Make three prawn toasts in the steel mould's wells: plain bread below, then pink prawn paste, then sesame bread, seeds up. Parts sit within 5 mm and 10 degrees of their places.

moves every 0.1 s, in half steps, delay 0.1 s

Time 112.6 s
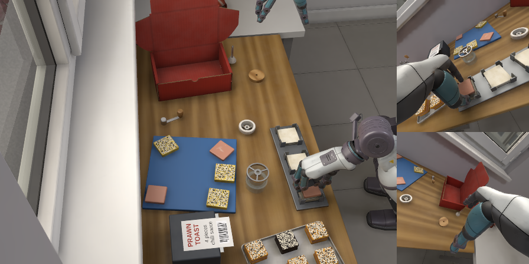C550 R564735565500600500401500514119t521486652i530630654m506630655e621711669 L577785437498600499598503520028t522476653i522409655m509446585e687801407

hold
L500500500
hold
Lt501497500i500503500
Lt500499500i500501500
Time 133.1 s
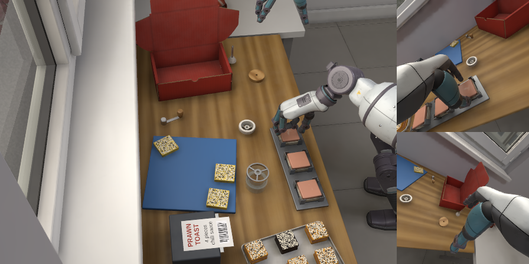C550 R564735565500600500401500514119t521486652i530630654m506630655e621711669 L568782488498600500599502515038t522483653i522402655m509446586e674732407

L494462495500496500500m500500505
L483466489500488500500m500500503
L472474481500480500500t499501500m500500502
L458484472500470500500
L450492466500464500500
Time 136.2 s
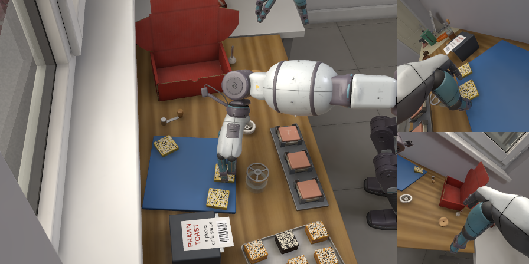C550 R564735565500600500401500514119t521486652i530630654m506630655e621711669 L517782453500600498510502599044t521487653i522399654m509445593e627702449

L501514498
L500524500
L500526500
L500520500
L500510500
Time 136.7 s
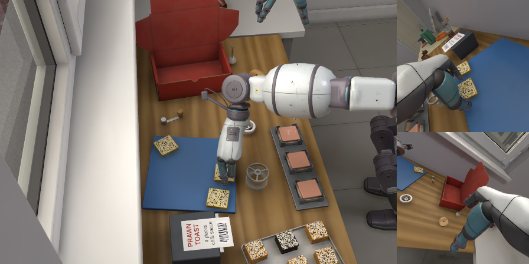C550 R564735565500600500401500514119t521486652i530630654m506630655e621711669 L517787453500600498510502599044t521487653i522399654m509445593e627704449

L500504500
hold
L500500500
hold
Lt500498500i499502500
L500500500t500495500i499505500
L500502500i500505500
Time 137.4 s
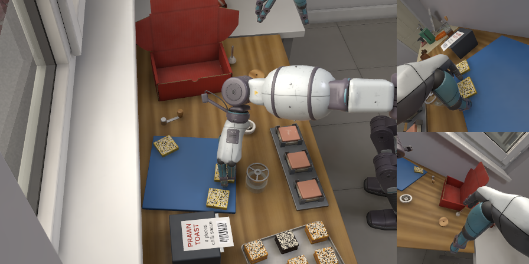C550 R564735565500600500401500514119t521486652i530630654m506630655e621711669 L517788453500600498510502599043t521486653i521400654m509445593e627704449

Lt500496500i500505500
Lt500496500i500505500
Lt500501500i500501500
Lt500497500i500503500m500500498
L500498500m500501496
L500492500t501495500i501504500
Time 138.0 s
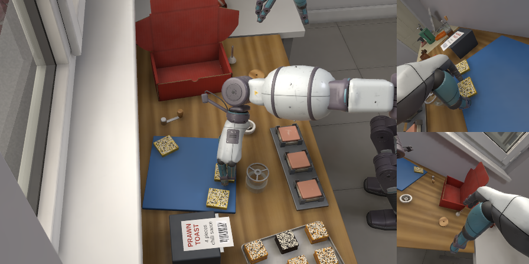C550 R564735565500600500401500514119t521486652i530630654m506630655e621711669 L517788453500600498510502599036t521482654i521405655m509445592e626704449

L500480500m500500496
L502466501m500500497
L506444499500502500500t500496499m500500497
L510430497500506500500m500500498
L522428494500512500500
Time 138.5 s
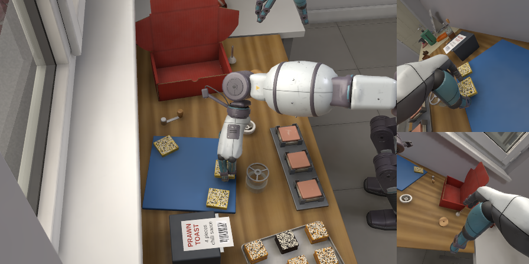C550 R563735565500600500401500514119t521486652i530630654m506630655e621711669 L518779453500600498511502599034t522480653i522406655m509446586e630701448

L535440491500520500500
L547454486500528500500
L556464483500534500500t500497500i500505500
L562476482500538500500e586520422
L564484484500540500500
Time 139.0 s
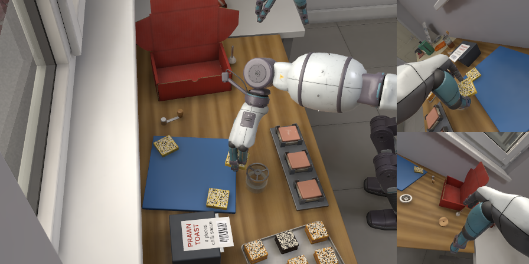C550 R564735565500600500401500514119t521486652i530630654m506630655e621711669 L529766450499600497533503594033t522480653i522407655m509446585e648699434

L564494484500540500500
L562498482500540500500
L564500484501540498500
L564500484501538498500
L564500484500538500500
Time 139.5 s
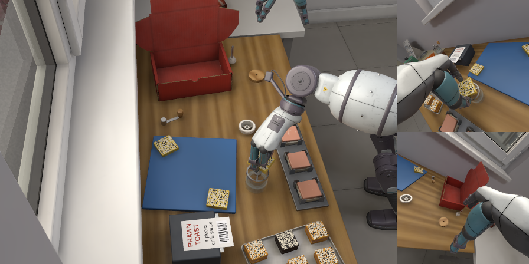C550 R564735565500600500401500514119t521486652i530630654m506630655e621711669 L545765446498600498565503576033t522480653i522408655m509446585e670715414

L562500482500538500500
L559500483501538498500
L556500483501536498500t500494499i500504499
L552506485500532497500
L545510487500530497500
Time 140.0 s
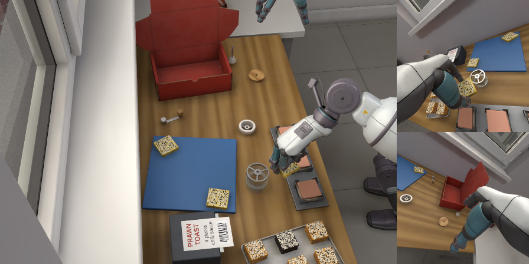C550 R564735565500600500401500514119t521486652i530630654m506630655e621711669 L560765442496600499586504550032t522479653i522408655m509446585e681752402

L543514488500528497500e489654501
L545532487500528497500e500642510
L554552483500528497500e515636517
L548560484500526497500e520624520
L538552487500522497500e520594520
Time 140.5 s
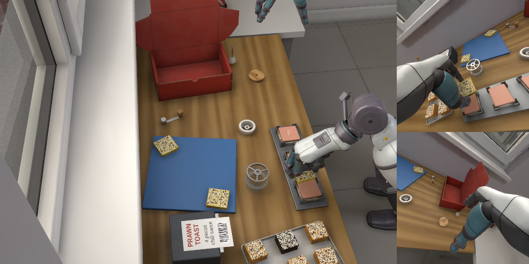C550 R564735565500600500401500514119t521486652i530630654m506630655e621711669 L572773439496600500596504526031t522478653i522408655m509446585e681792405

L525536491500514497500
L514520495500508497500
L506510499
L501506498
hold
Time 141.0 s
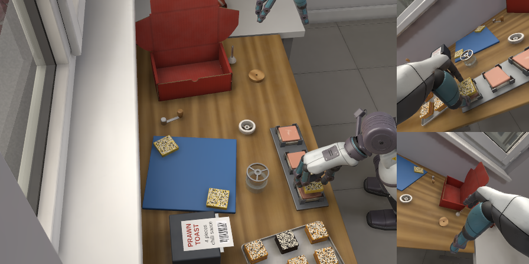C550 R564735565500600500401500514119t521486652i530630654m506630655e621711669 L577780438497600500599503516030t522478653i522408655m509446585e683801407

hold
hold
hold
L499504502
L496508502
L497510500
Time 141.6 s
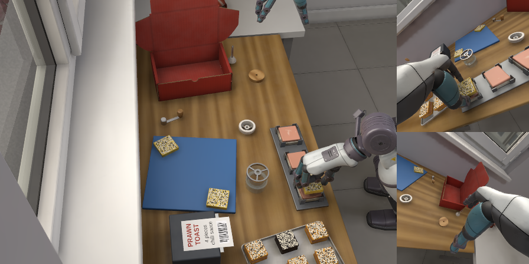C550 R564735565500600500401500514119t521486652i530630654m506630655e621711669 L576781438497600500599503517030t522478653i522408655m509446585e683801407

L500510500
L500508500
L500506500
L500504500
hold
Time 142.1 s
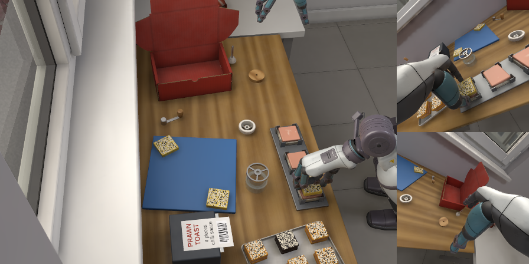C550 R564735565500600500401500514119t521486652i530630654m506630655e621711669 L576783437497600500599503517030t522478653i522408655m509446585e684802408

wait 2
L500498497
L499498494
hold
L500502497
hold
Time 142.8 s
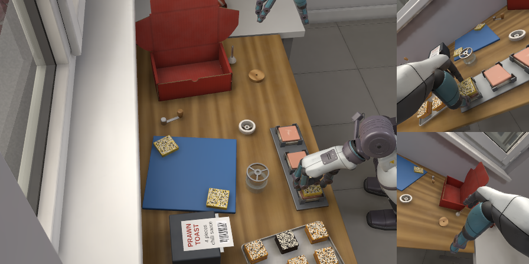C550 R564735565500600500401500514119t521486652i530630654m506630655e621711669 L576782437497600500599502517030t522478653i522408655m509446585e684802408

hold
hold
L500498500t500499500i500502500
Lt500499500i500501500
L500498500t500501500i500499500
L500498500
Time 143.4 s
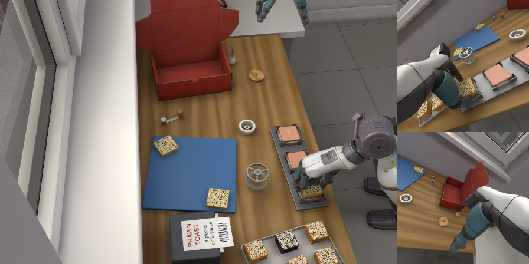C550 R564735565500600500401500514119t521486652i530630654m506630655e621711669 L576782437497600500599503517031t521478653i522407655m509446585e684802408

L500494500t500501500i500499500
L500490500t500502500i500499500
L500480500t500505500i500494500
L500472500t500508500i500492500m500500504
L493464499t500506500m500500505
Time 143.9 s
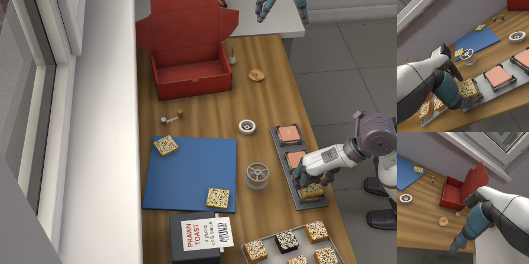C550 R564735565500600500401500514119t521486652i530630654m506630655e621711669 L576779437497600500599503517040t521484653i521401655m509446586e683799407

L483462499500502500500t500502500m500500505
L461468498500506500500m500500503
L438476495500510500500m500500502
L418486492500512500500
L405492492500514503500m500500501
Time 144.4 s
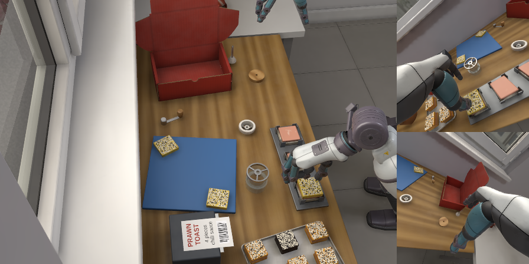C550 R564735565500600500401500514119t521486652i530630654m506630655e621711669 L564771436499600500599501511043t521486653i521398655m509446592e680780403

L406496490500514503500
L415498492500512503500
L421498491500510503500e492342514
L418500492502510504500e472366526
L412504492502512504500e455376538
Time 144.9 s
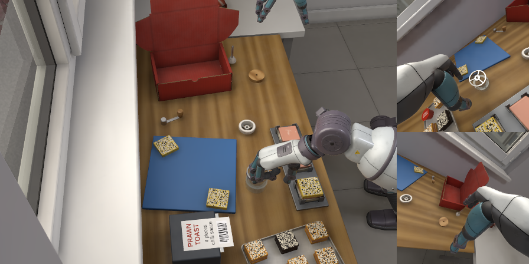C550 R564735565500600500401500514119t521486652i530630654m506630655e621711668 L543770433499600500600501500043t521486653i521398655m509446593e678738404

L408504492500514503500e442384549
L401508491500514503500e423398559
L395516492500514503500e407420567
L405536492500512503500e413462554
L425554492500510503500e429502533
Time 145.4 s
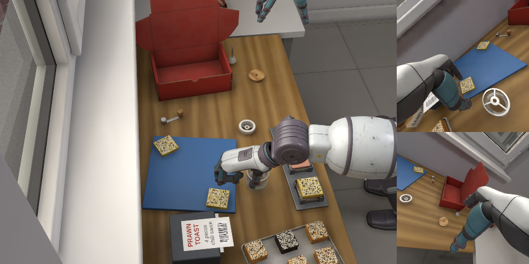C550 R564735565500600500401500514119t521486652i530630654m506630655e621711668 L518773432499600500599501488043t521486653i521398655m509446593e657714420

L452556493500506503500
L475540496
L493520499
L500510500
hold
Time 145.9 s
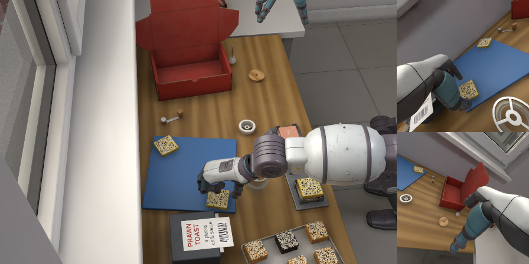C550 R564735565500600500401500514119t521486652i530630654m506630655e621711669 L511782431498600500599502485043t521486653i521398655m509446593e650717422

hold
hold
hold
L500506500
L500514500
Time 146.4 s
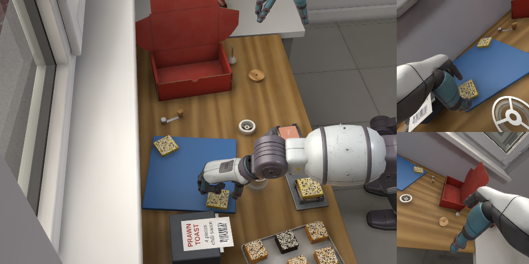C550 R564735565500600500401500514119t521486652i530630654m506630655e621711669 L511783431498600500599502485043t521486653i521398655m509446593e651718422

L500524500
L500526500
L500522500
L500512500
L500504500
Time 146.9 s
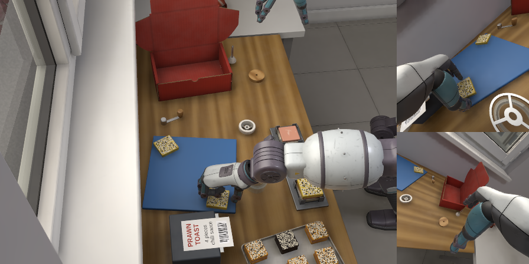C550 R564735565500600500401500514119t521486652i530630654m506630655e621711669 L511788431498600500599502485043t521486653i521398655m509446593e650719421

hold
hold
L500502500t500496500i500503500
Lt500494500i500505500
Li500505500
Lt500496500i500505500
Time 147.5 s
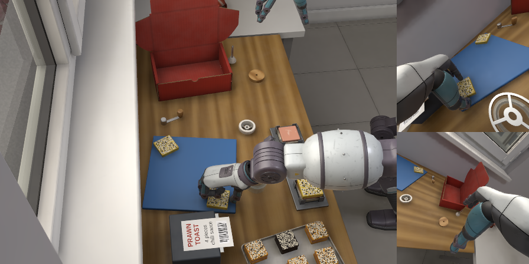C550 R564735565500600500401500514119t521486652i530630654m506630655e621711669 L511788431498600500599502485037t521481653i521402655m509446593e650719421

Lt500496500i500505500
Lt500498500i500503500m500500499
L500498500m500500497
L500492500t500496500i500504500m500500496
L500480500m500500496
L502466501m500500497
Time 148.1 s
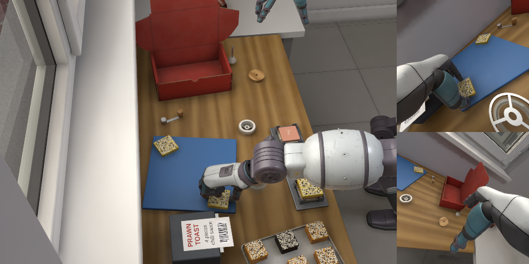C550 R564735565500600500401500514119t521486652i530630654m506630655e621711669 L511787431498600500599502485034t521480653i521405655m509446589e650719421

L506448505t501496500m500500497
L514434508500498500500
L532428517500496500500
L552434528500492500500
L573446539500490500500e571486474
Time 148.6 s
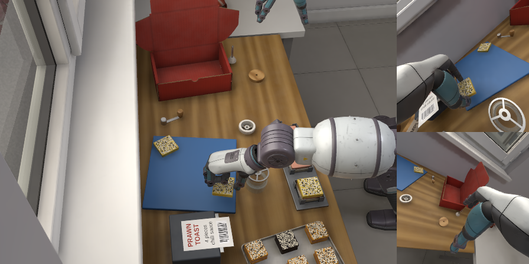C550 R563735565500600500401500514119t521486652i530630654m506630655e621711669 L517771434497600500599503488033t522479653i521405655m509446586e658713420

L587456545500488500500t500496499i501505499e580496469
L594468548501486498500e582500470
L596476552501486498500
L598484553500486497500
L598492553500486497500
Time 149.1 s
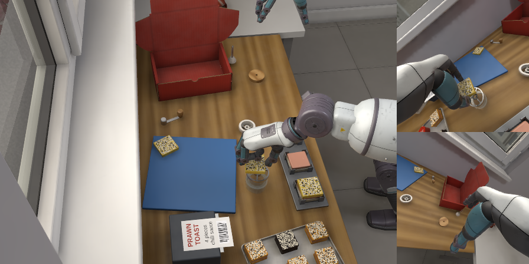C550 R564735565500600500401500514119t521486652i530630654m506630655e621711669 L541763446496600500600504501032t522479653i522407654m509446586e679713412

L599502552500486497500e569500486
L597518551501486496500e566498490
L588544546501488496500e559500493
L579568541501488496500e548504494
L564572535501490498500e536502495
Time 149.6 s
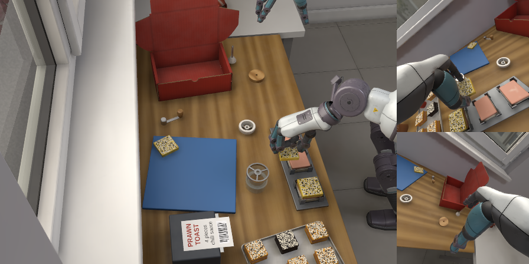C550 R564735565500600500401500514119t521486652i530630654m506630655e621711669 L564770459496600499599504513031t522478653i522407654m509446586e695714409

L552560528501492498500
L535538517
L520522510500498497500
L506512505
L502508501
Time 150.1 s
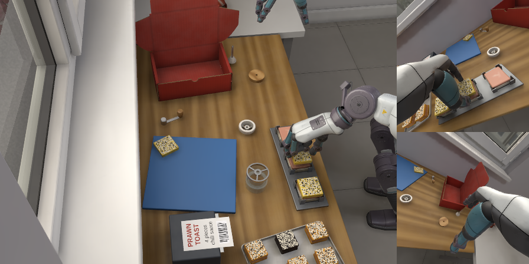C550 R564735565500600500401500514119t521486652i530630654m506630655e621711669 L573780463497600499599503517031t522478653i522407654m509446586e699714409

hold
hold
hold
L498504499500498500500
L496508499
L496512499
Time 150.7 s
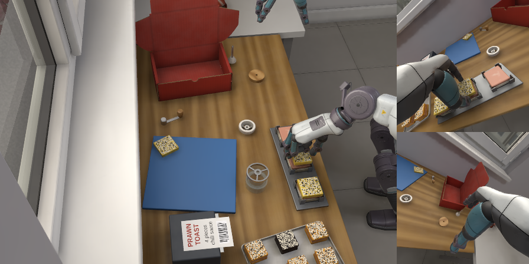C550 R564735565500600500401500514119t521486652i530630654m506630655e621711669 L572780463497600499598503517031t522478653i522407654m509446586e699714409

L498510499
L501508498
L500506500
L500504500
L500502500
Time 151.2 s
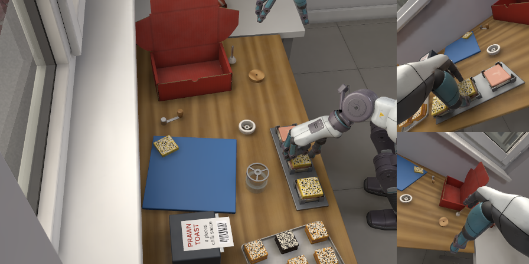C550 R564735565500600500401500514119t521486652i530630654m506630655e621711669 L572783463497600500598503518031t522478653i522407654m509446586e698715409

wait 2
Lt500498500i500501500
L500498500t500501500i500501500
Li500499500
L500496500t500501500
L500494500t500501500i500498500
L500490500t500502500
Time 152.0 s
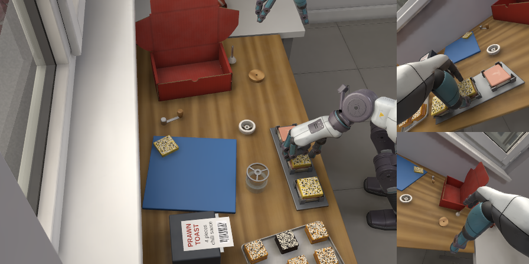C550 R564735565500600500401500514119t521486652i530630654m506630655e621711669 L572782463497600499598503518033t522480653i522406654m509446586e699715409

L500482500t500505500i500495500
L499472502t500506500i500494500m500500504
L493468502i500495500m500500505
L483470502500498500500i500497500m500500505
L462476506500496500500m500500503
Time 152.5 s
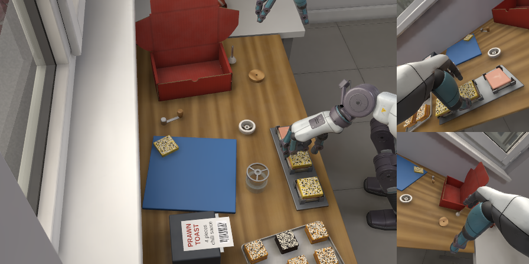C550 R564735565500600500401500514119t521486652i530630654m506630655e621711669 L571776463497600499598503518043t522486653i522399654m509446590e698713409

L440482509500492500500m500500502e441482515
L426490511500492500500e428470525
L420496511500492500500e428446540
L419498513500490500500e426438549
L412498515500490503500e420444554
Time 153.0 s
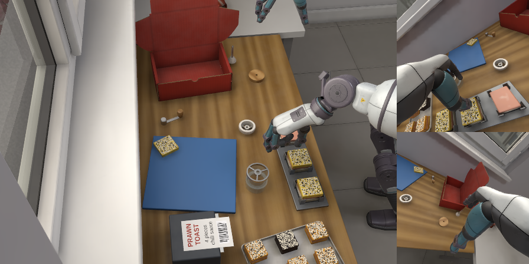C550 R563735565500600500401500514119t521486652i530630654m506630655e620711668 L555773465498600499597502524044t522486653i522398654m509446592e680703418

L403500513500490503500
L393500513500488503500
L386500516500486503500
L384502519500488503500
L384500519500488503500
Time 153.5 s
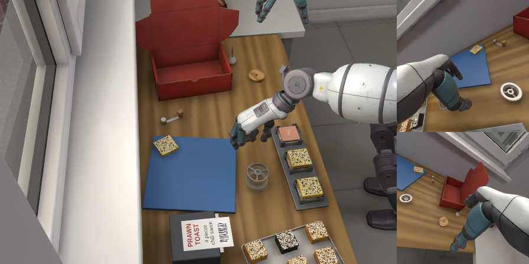C550 R564735565500600500401500514119t521486652i530630654m506630655e621711668 L529773469498600499594502534044t522486653i522398654m509446592e655693434

L382500517500488503500
L382498517499486502500e400518564
L384500516499486502500e399546548
L382502515499486504500e402560545
L383506513499488504500e403566549
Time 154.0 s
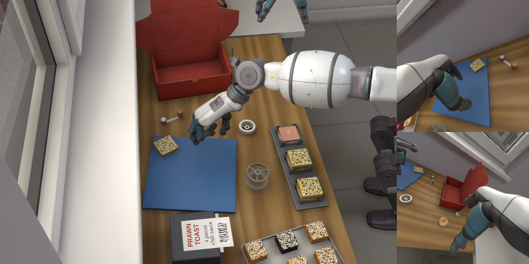C550 R564735565500600500401500514119t521486652i530630654m506630655e621711669 L499773474499600499589501545044t522486653i522398654m509446592e628701450

L389510515499488504500e405574553
L407524512499488502500e421572550
L428542507499492502500e436568539
L454540504498494503500e462548523
L474530500
